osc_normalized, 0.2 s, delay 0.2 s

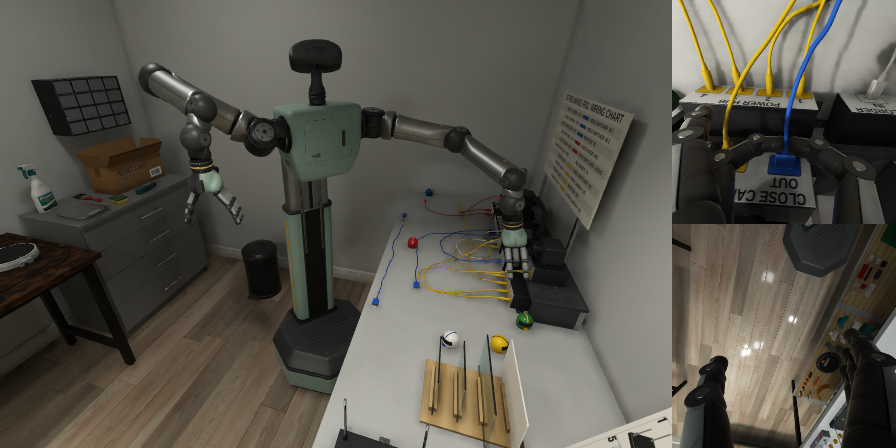R 267 -472 346, 0 0 -100, 42 91 0, 126, tips 0 -75 145, 23 74 147, 0 74 147, -23 74 147. L 675 448 92, 21 14 -97, -64 77 -3, 0, tips 0 12 128, 23 -83 143, 0 -5 130, -23 -82 143. Base. Camera 1192 -569 764, -77 43 -46, 49 87 -2

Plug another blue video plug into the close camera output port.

[0.002, 0.002, 0.000, 0.000, 0.000, 0.000, -1.00, 0.000, 0.000, 0.000, 0.000, 0.000, 0.000, 0.000, 0.000, 0.000, 0.000, 0.000, 0.000, -0.015, -0.018, -0.006, 0.000, 0.000, 0.000, 1.00, 0.000, 0.000, 0.000, 0.000, 0.013, 0.005, 0.000, 0.000, 0.000, 0.000, 0.000, 0.000, 0.000, 0.000, 0.000]
